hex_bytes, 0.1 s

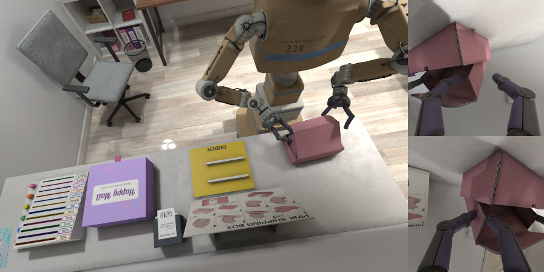R 299 872 393, 61 24 -76, 76 12 64, 0, tips 0 -6 145, 0 8 147. L 513 870 455, -26 25 -93, 95 -13 -30, 62, tips 0 40 146, 0 -39 147. Base. Camera 1767, -11 89 44, 99 12 0

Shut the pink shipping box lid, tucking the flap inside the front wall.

800800800800800800FFF800800800800800800805819777800800800819800800800800800800800800800
